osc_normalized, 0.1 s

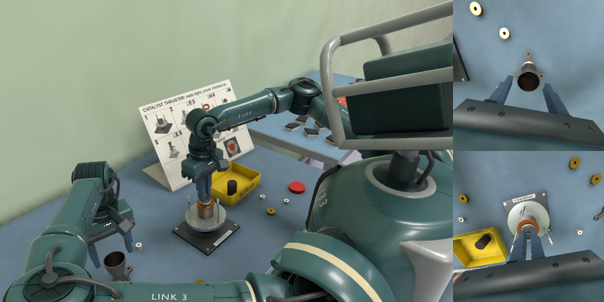R 464 -4 133, 0 0 -100, 0 100 0, 11. L 496 264 106, 0 0 -100, 25 97 0, 63. Base. Camera -29 497 672, 55 -67 -50, -77 -64 0

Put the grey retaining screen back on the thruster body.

[0.000, 0.000, -0.013, 0.000, 0.000, 0.000, 0.88, -0.001, -0.001, -0.021, 0.000, 0.000, 0.000, -0.14, 0.000, 0.000, 0.000]
